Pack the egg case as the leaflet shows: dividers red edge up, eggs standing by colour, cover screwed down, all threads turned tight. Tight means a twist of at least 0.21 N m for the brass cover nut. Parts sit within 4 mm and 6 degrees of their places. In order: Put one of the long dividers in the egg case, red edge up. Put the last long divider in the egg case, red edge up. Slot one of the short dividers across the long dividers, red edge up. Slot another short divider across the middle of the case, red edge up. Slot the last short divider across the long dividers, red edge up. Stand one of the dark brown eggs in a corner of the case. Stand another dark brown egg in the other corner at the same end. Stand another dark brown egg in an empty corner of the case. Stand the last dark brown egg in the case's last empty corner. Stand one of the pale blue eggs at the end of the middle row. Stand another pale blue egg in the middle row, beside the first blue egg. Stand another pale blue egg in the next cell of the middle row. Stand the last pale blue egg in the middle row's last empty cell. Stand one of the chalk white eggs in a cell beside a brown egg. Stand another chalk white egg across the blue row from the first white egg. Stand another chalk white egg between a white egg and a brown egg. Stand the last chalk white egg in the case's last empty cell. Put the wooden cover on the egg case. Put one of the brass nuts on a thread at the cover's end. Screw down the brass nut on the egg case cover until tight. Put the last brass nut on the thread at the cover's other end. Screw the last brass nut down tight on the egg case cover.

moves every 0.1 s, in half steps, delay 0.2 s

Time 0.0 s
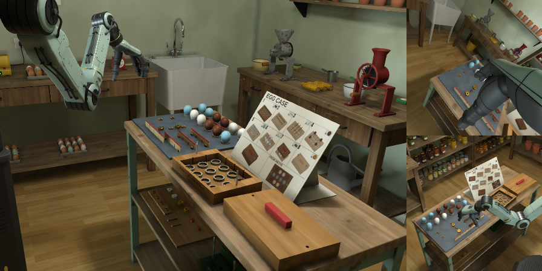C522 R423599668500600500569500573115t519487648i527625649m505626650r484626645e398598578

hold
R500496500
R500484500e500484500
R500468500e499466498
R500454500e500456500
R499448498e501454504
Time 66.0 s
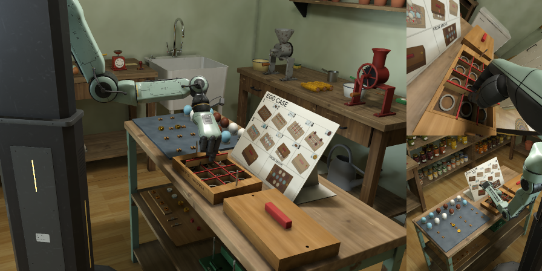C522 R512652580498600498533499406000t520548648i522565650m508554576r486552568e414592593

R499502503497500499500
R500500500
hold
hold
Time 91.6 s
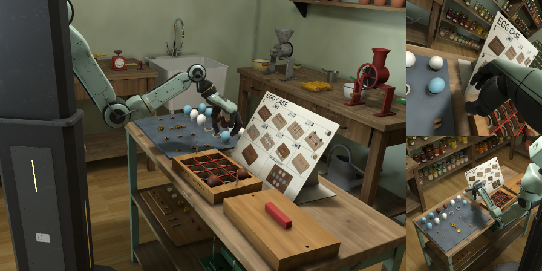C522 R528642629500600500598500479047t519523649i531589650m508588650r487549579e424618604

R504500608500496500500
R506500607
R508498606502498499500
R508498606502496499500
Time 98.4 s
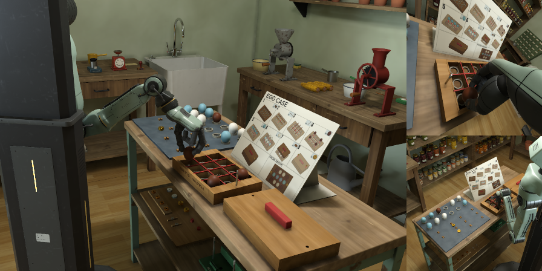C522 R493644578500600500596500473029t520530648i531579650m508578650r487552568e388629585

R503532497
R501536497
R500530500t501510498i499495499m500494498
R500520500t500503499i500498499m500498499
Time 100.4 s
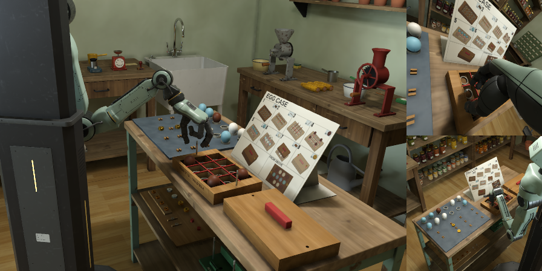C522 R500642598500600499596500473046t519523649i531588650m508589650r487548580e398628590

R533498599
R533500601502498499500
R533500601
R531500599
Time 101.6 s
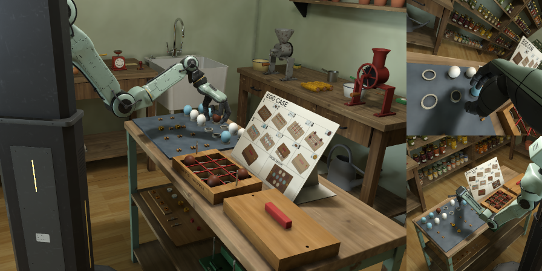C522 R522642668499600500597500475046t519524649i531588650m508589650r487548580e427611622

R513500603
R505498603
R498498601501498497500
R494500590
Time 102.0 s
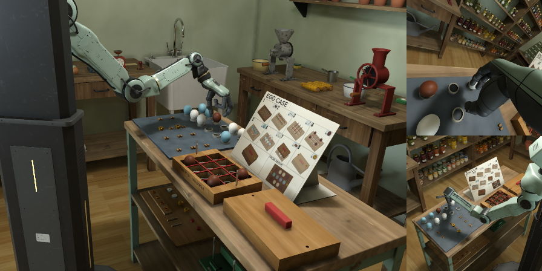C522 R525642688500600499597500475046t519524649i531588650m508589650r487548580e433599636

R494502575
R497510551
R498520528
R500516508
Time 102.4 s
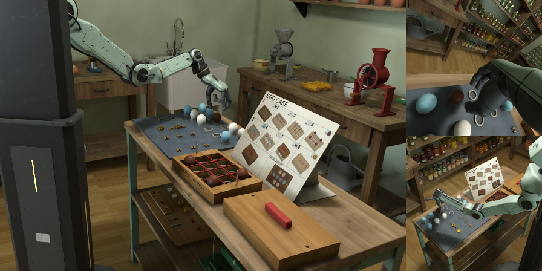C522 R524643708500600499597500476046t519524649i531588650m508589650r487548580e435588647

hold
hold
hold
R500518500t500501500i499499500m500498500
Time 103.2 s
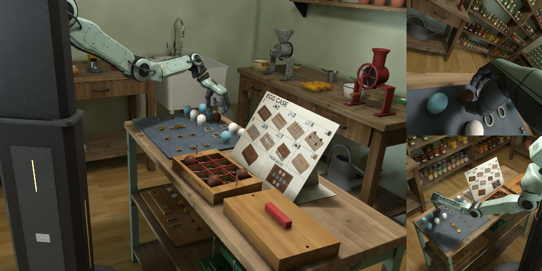C522 R523650709500600500597500476044t519524649i530588650m508587650r487548580e436586648

R500510500i500499500m500498500r500501500
Rt500499500r500500499
Rt500499500
Rt500505499i500497499m500497499r500500499
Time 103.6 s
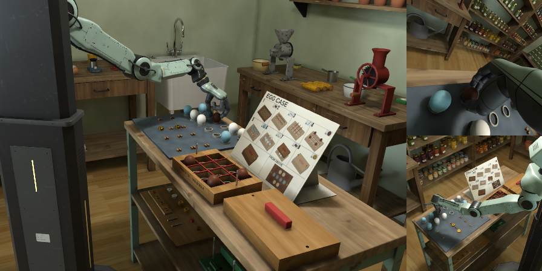C522 R524653709500600500597499476038t520528648i530585650m508584650r487549580e436585649

Rt500501500i500499500m500499500r500500501
Rt500501500r500500501
Rt500504500i500498500m500498500r500500499
Rt501511498i500495499m500495498r500500496
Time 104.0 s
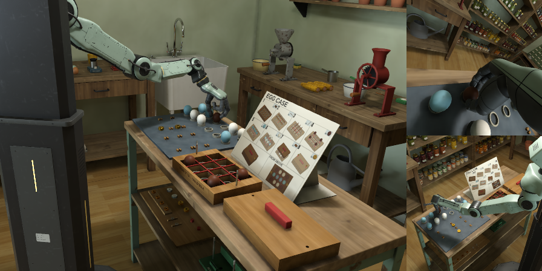C522 R524653709501600500597499476036t519529648i530585650m508583649r487549580e436585649

Rt501514497i500493499m499493498
R500496500t501509498i500495500m500495499r500500496
R500474500t500510498i499495499m500494499r500500497
R499450498i499494499m500493499r500500497
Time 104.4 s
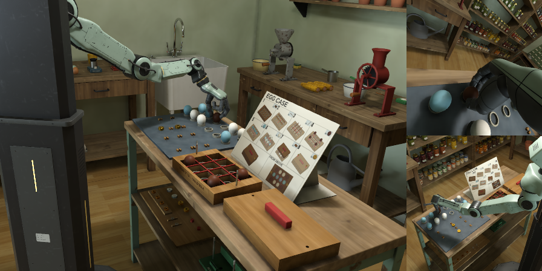C522 R524653709500600500597500476030t520533648i531582650m508581649r487549575e436586649

R498432486t500512497i499493498m500493498r500501497
R498424473t501513497r500501497
R498440453r500501497
R499466429t501514497i499493499m500492498r500501497
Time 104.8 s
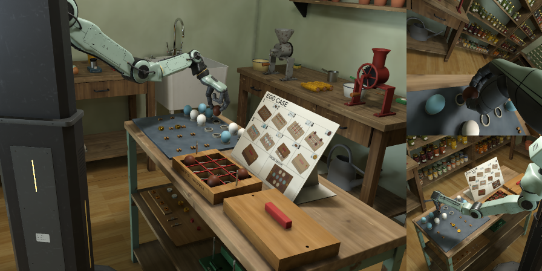C522 R523640707501600500597499476030t520532648i531581650m508580650r487549572e434590646

R497486411
R498494398499502503500
R496500392m499492497r500501498
R495502390
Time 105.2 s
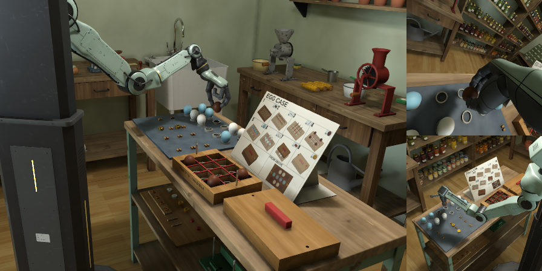C522 R523634688501600501597500476029t520533648i531581650m508580650r487550569e432601634

R495502390
R497502390
R497502388498502501500
R495502389
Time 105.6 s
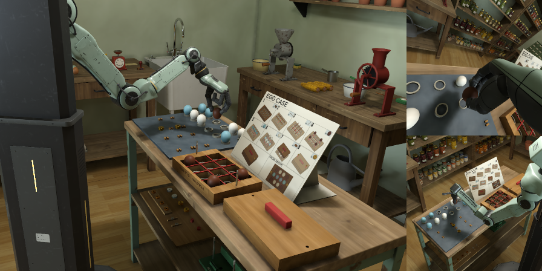C522 R522634664500600501597500475029t520533648i530581650m508580650r487551567e427611620

R495500390
R496500392
R496500392498502501500
R495502390
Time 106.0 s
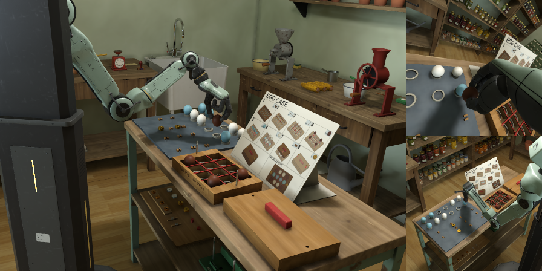C522 R520635637500600500597500475029t520532648i530581650m508580650r487551567e422618608

R495500390
R496500392
R496500392500502500500
R496500392
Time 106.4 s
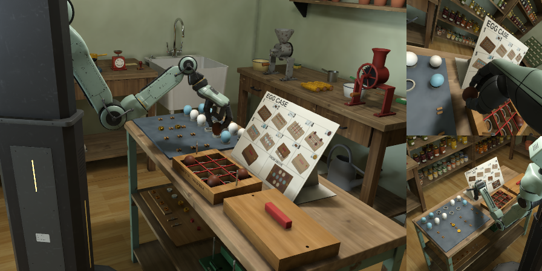C522 R520635615500600500597500474029t520533648i530581650m508580650r487551567e418621597

R497504403498502501500
R498524427
R499540456
R498542482
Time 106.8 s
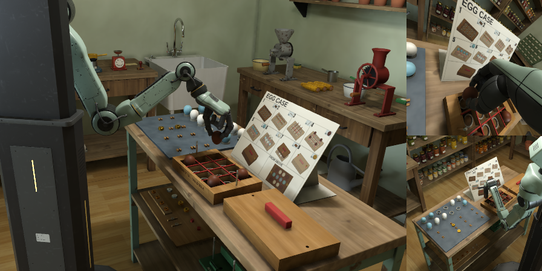C522 R519637595500600500596500473029t520532648i530581650m508580650r487551567e415623590

R499532496
R500516500
hold
hold
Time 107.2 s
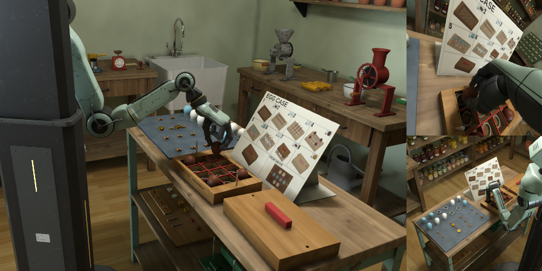C522 R519644592500600500596500473029t520532648i530581650m508580650r487551567e412624589

R498516501t500513497
R497532499
R499536498
R500532500t500510498i499495499m500495498
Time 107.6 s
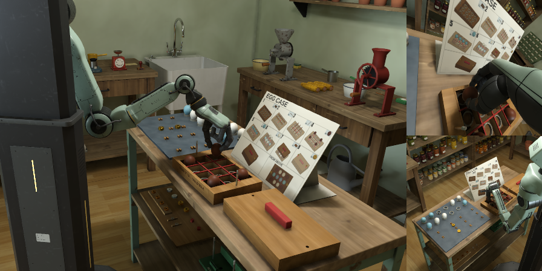C522 R519648592500600500596500473029t520532648i530581650m508580650r487551567e410625589

R500522500t500503499i500498499m500498499
R500512500t501500500i500501500m500501500
Rt500499500
Ri500501500m500501500
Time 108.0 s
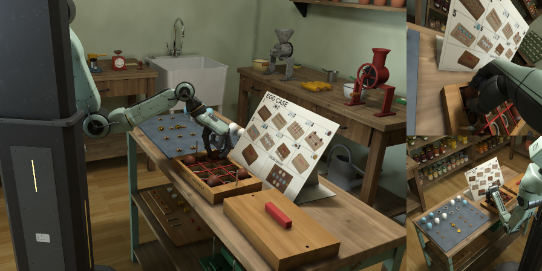C522 R519653592500600500596500473031t519531648i530582650m508580650r487551567e408626588

Rt500499500i500501500m500501500
Rt500497500i500503500m500504500
Rt500493500i500507500m500508500r500499504
R500494500t500493500i500505500r500497507
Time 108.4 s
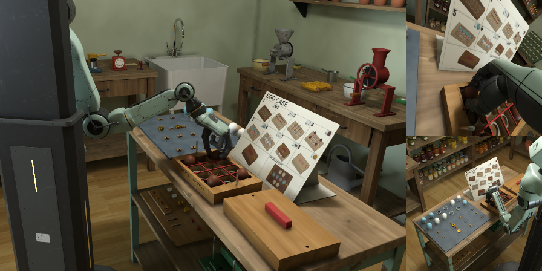C522 R519653592500600500596500473034t520530648i531584650m508582650r487551567e408626588

R500474500t500496500r500497508
R502456506500498500500r500499507
R505450524500492500500r500500505
R510456545500486500500m501500500r500500504
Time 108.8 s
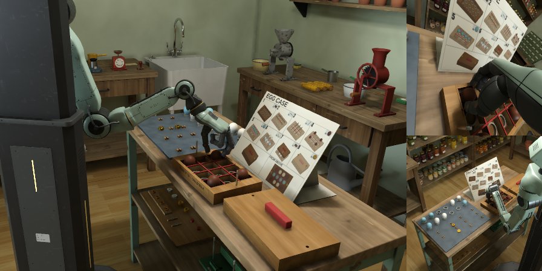C522 R519648592500600500596500473046t520523648i531589650m508589650r487548575e410625589

R516476571500476500500
R520492586500470500500
R523498593501468502500
R524500597500466500500
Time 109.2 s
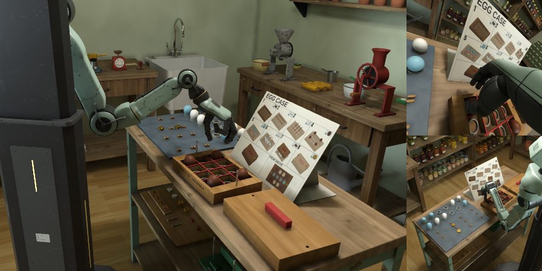C522 R523642609500600499600500493047t520523648i531589650m509589650r487548579e416623592

R522500598502466499500
R522500596502466499500
R522500592502468499500
R520500584502470499500
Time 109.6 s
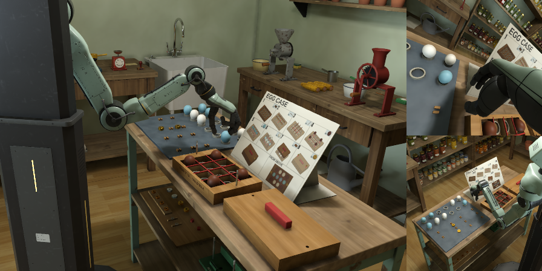C522 R527642628500600499599500516046t520523648i531589650m509589650r487548579e423619598

R516502571502474499500
R512506553502480499500
R508514531
R502518514
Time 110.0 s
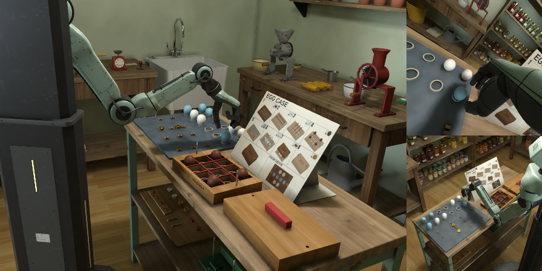C522 R531642644499600499594501535046t520523648i531589650m509589650r487548579e429616603

R499514504502500499500
R500504500
hold
hold
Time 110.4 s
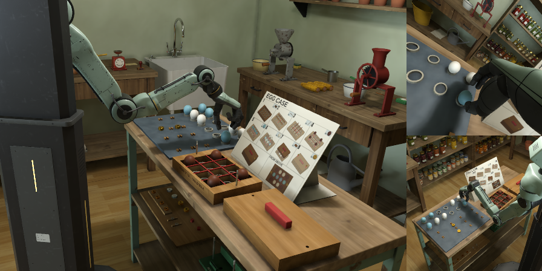C522 R531645646500600500593500536046t520523648i531589650m509589650r487548579e429616603

R500518500t500502500i500497500m500497500
R498534501i500499500m500499500
R498536501t500507499i500496499m500497499r500500498
R500528500t500502500i500498500m500498500r500500501
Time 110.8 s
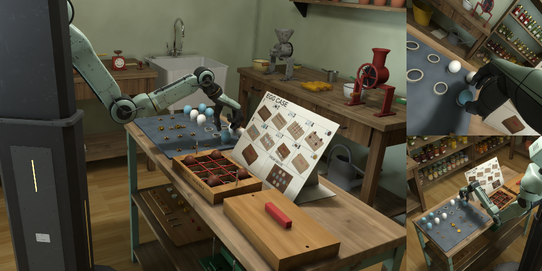C522 R531649646500600500593500536043t520525648i531587650m509587650r487548579e428616603

R500518500i500499500m500499500r500500501
R500510500t500503500i500498500m500498500r500501500
R500504500t500499500i500499500m500499500r500501500
Rt500501500
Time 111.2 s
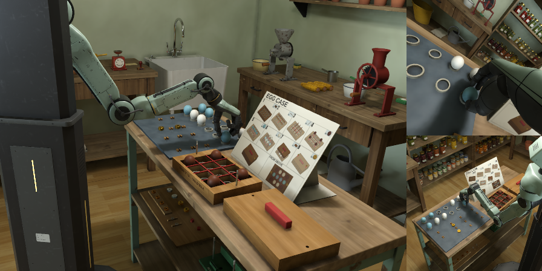C522 R531653646500600500593500536039t520528648i531585650m508586650r487548580e427617603

Rt500506499i500497499m500497499r500500499
Rt500501500i501500500m500499500r500499500
Rt500505500i500498500m500497500r500500498
Rt501508498i499496499m499496499r500500496
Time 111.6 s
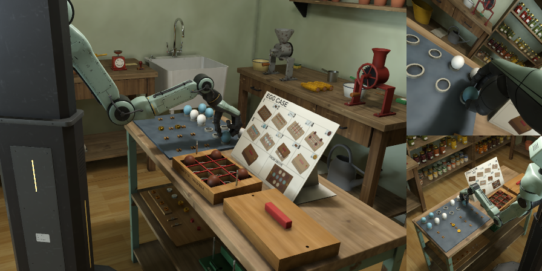C522 R531653646500600500593500536033t520531648i531583649m508583649r487549579e426617602

R500496500
R500476500t500508498i499495499m500495498r500500497
R499450498m500495499r500500497
R500426485t500508499i500495500r500500497
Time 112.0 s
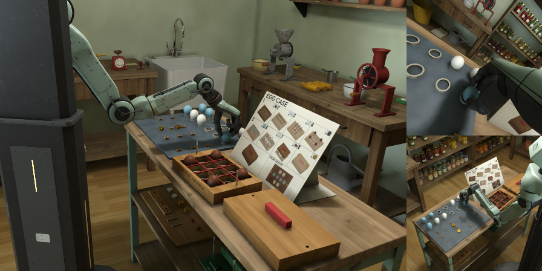C522 R531650646500600500593500536030t520533648i530582649m508582649r487549575e427617603

R499416469500496500500t500510498m500495499r500501497
R498438446500486500500t501511497i500495499m500494498r500501497
R496470426500476500500t501512497i499494499r500501497
R496490407501472502500t501513497i499493498m500492498r500501497
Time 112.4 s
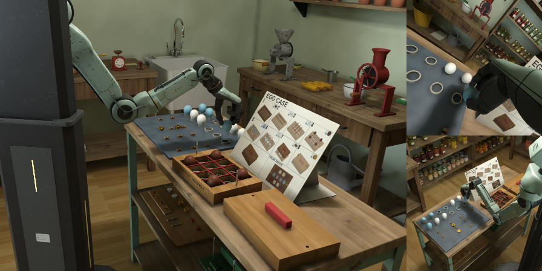C522 R531636639501600500592499540029t519533648i531581650m508582649r487550571e430615601

R497496396499470503500
R498500392499470503500r500501498
R498500392500470500500
R496500392500472500500
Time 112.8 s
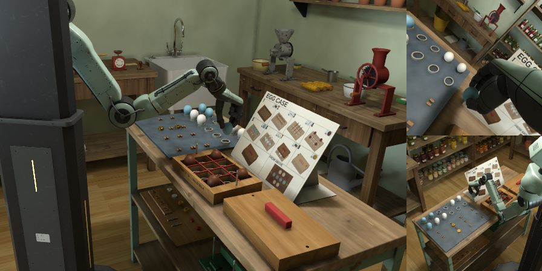C522 R530635617500600500580500560029t519533648i531580649m508581650r487551568e432615590

R496500392501472502500
R496500392501472502500
R496498392498472501500
R496498394498472501500
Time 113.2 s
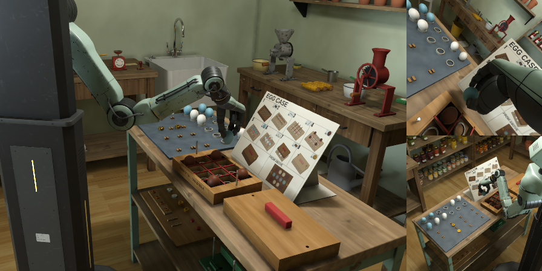C522 R529635594501600501565499576029t519533648i531580649m508581650r487551567e435613578

R496500394499472503500
R496500392501472502500
R496498392500472500500
R497498396498472501500
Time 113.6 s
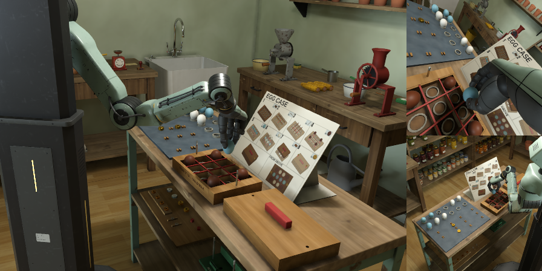C522 R528635570500600501547499589029t519533648i531580649m508581650r487551567e442606565

R497502404498474501500
R497520430498482501500
R498538459498490501500
R499540484
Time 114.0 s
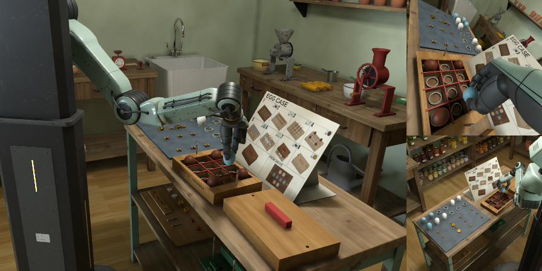C522 R527637549500600501529499596029t519533648i531580649m508581650r487551567e447597554

R499532496
R500518500
hold
hold
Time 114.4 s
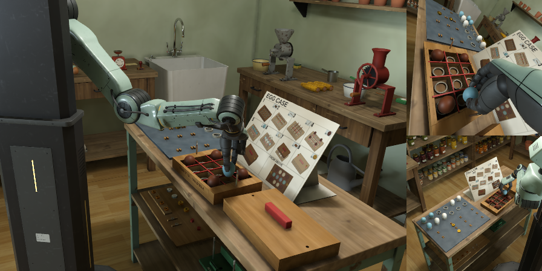C522 R527644547500600500527500596029t519533648i531580649m508581650r487551567e447597553

hold
R499518503
R499534503
R498538501
R500530500t500510498i500496499m500494498
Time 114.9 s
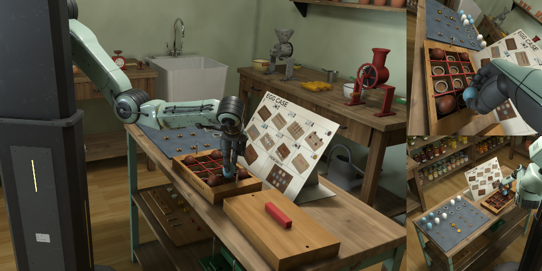C522 R527647547500600500528500596029t519533648i531580649m508581650r487551567e447598554

R500520500t500503500i500499500m500498500
R500510500t500499500i500501500m500501500
R500504500
Ri500501500m500501500
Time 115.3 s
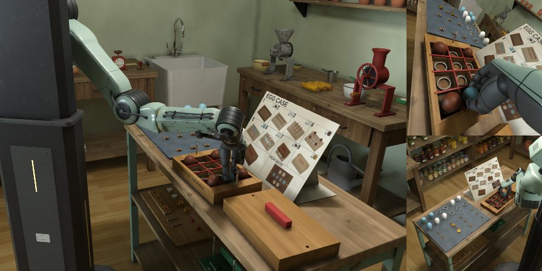C522 R527653547500600500528500596030t519532648i531580650m508581650r487551567e447598554

Rt500499500i500501500m500501500
Rt500497500i500504500m500503500
Rt500493500i500508500m500507500r500499504
R498492501i500506500r500497507
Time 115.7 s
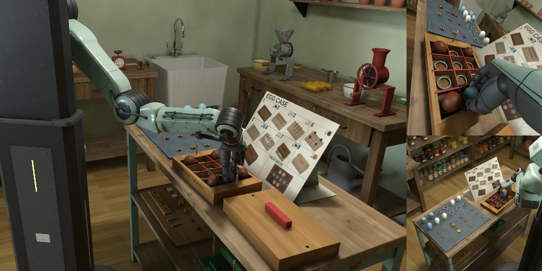C522 R527653547500600500528500596034t519530648i531582650m508583650r487551567e446598554

R498470501m500503500r500498509
R499454511r500499507
R498450540r500500505
R495458571501502502500r500500503
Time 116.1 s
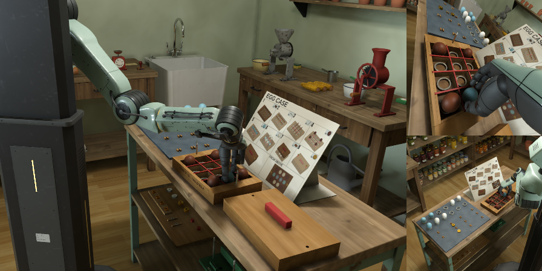C522 R527649548500600500528500596046t519524648i531588650m508589650r487549575e446598554

R493478592501504502500
R492496603500506500500r500500501
R491502605500506500500
R490500604503506501500
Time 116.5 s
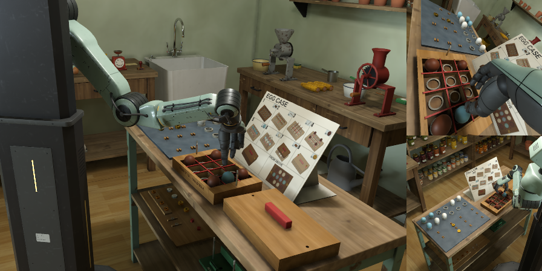C522 R526642564500600500530500595046t519523648i531588650m508589650r487549579e443605564

R492500603
R493502605502504499500
R493502605500506500500
R490500604500506500500
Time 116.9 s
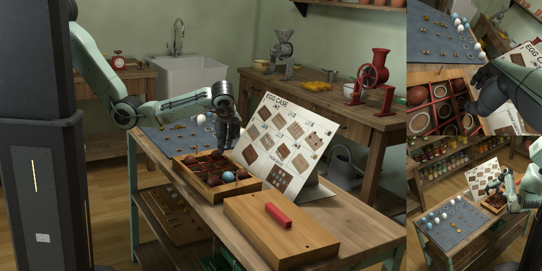C522 R525642587500600500534500594046t519523648i531588650m508589650r487549579e438610575

R492498603502504499500
R492500603502504499500
R492500603502506499500
R490500604502506499500
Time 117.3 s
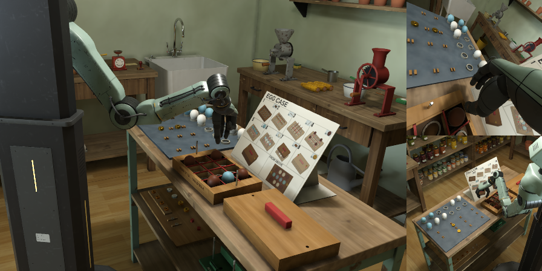C522 R523642610500600500537501593046t519523648i531588650m508589650r487549579e435613585

R490500604502504499500
R492498603502504499500
R492500603501506497500
R492500603501506497500
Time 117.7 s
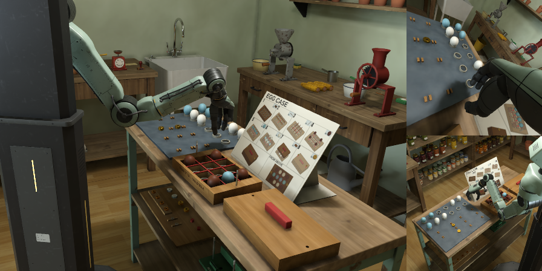C522 R521642634499600500541500591046t519523648i531588650m508589650r487549579e434614594

R492500603500504500500
R492498603500504500500
R492500603502506499500
R493500605502506499500
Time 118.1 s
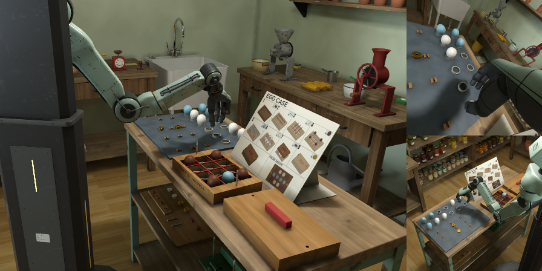C522 R520642657499600499545501589046t519523648i531588650m508589650r487549579e434612604

R492498603501504497500
R492498603501504497500
R492500603502506499500
R493498605502506499500
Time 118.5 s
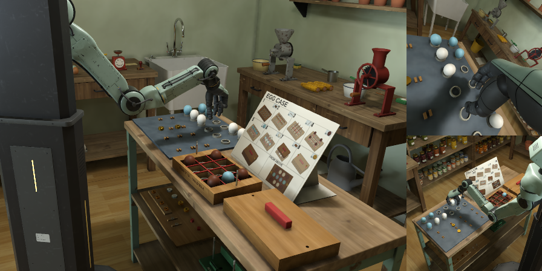C522 R518642680500600499548501588046t519523648i531588650m508589650r487549579e435608615

R492498603501506497500
R492498603501506497500
R494500600
R494500596501504497500
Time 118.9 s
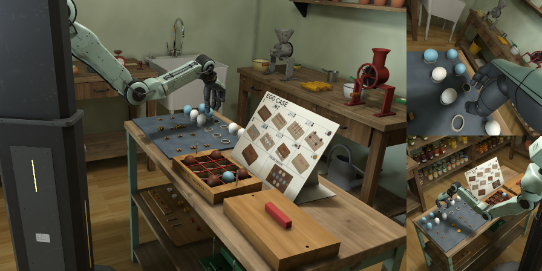C522 R516642703499600499552501585046t519523648i531588650m508589650r487549579e437601628

R495500583501506497500
R495504564
R497514539502502499500
R499518517
